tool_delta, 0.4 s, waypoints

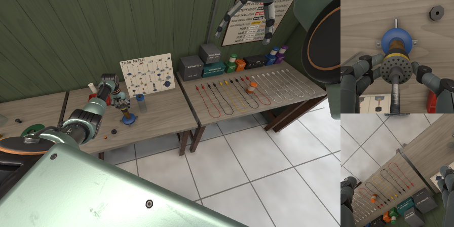R 228 195 447, 0 100 0, -93 0 37, 126, tips 0 -75 146, 12 74 147, -12 74 147. L -325 706 564, 0 100 1, -98 0 -20, 40, tips 0 29 146, 12 -28 147, -12 -28 147. Base. Camera 865, 0 81 58, 100 0 0

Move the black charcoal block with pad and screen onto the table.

R500500500 L500500488500500500484t500487495i500511496m500509497 B500500500
